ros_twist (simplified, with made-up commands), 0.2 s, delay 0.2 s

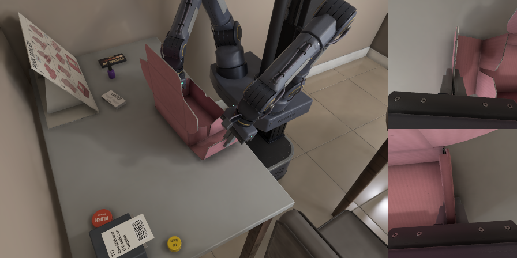R 454 -12 21, 8 0 -100, 6 -100 0, 9. L 429 325 69, 25 -20 -95, 7 -97 22, 2. Base. Camera 832 794 800, -34 -58 -74, -86 50 1

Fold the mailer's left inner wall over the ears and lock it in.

right_twist: {linear: {x: 0.000, y: 0.000, z: 0.000}, angular: {x: 0.00, y: 0.00, z: 0.00}}
right_gripper: {position: 0.000}
left_twist: {linear: {x: 0.003, y: -0.063, z: 0.128}, angular: {x: 0.32, y: 0.02, z: 0.00}}
left_gripper: {position: 0.000}
cmd_vel: {linear: {x: 0.000, y: 0.000}, angular: {z: 0.00}}
